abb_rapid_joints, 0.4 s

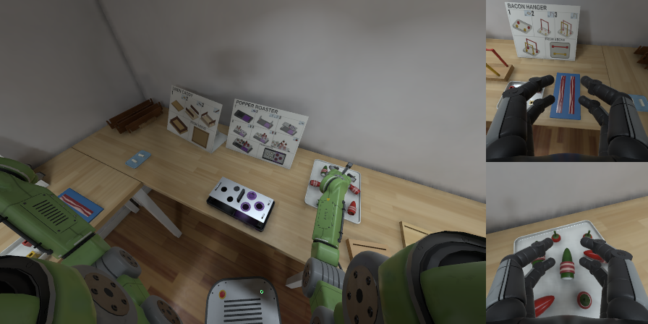R joints 26 -20 50 71 141 56 -77, 555 -510 87, 58 -62 -53, -73 -68 0, 41, tips 19 -28 146, 18 29 147, -18 28 146, -18 -28 147. L joints 51 -12 78 65 140 93 -107, 414 681 314, 35 74 -58, 91 -43 0, 40, tips 18 28 147, 18 -28 147, -18 -28 147, -18 28 147. Torso joints 756. Base. Camera 110 -3 739, 65 -3 -76, -5 -100 0
T_ROB_R: MoveAbsJ [25.7,-20.1,50.3,71.2,140.8,56.0,-76.6], vmax, fine, tool0;
T_ROB_R: g_MoveTo 41.1;
T_ROB_R: Set_thumb [18.6,-28.4,146.3];
T_ROB_R: Set_index [18.4,28.7,146.5];
T_ROB_R: Set_middle [-18.4,28.2,146.5];
T_ROB_R: Set_ring [-18.4,-28.3,146.6];
T_ROB_L: MoveAbsJ [50.6,-12.0,78.5,65.2,140.4,93.1,-106.9], vmax, fine, tool0;
T_ROB_L: g_MoveTo 39.7;
T_ROB_L: Set_thumb [18.4,27.9,146.9];
T_ROB_L: Set_index [18.4,-27.8,146.7];
T_ROB_L: Set_middle [-18.4,-27.8,146.7];
T_ROB_L: Set_ring [-18.4,27.8,146.7];
Set_torso [755.7];
Set_base [0.0,0.0,0.0];

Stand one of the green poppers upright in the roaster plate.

T_ROB_R: MoveAbsJ [25.7,-19.7,48.9,70.6,140.8,53.9,-74.8], vmax, fine, tool0;
T_ROB_R: g_MoveTo 41.4;
T_ROB_R: Set_index [18.4,28.8,146.5];
T_ROB_R: Set_middle [-18.4,28.2,146.4];
T_ROB_R: Set_ring [-18.4,-28.4,146.6];
T_ROB_L: g_MoveTo 39.9;
T_ROB_L: Set_thumb [18.4,28.5,146.9];
T_ROB_L: Set_index [18.4,-28.1,146.8];
T_ROB_L: Set_middle [-18.4,-28.1,146.8];
T_ROB_L: Set_ring [-18.4,28.1,146.8];
Set_base [-0.2,0.0,0.0];
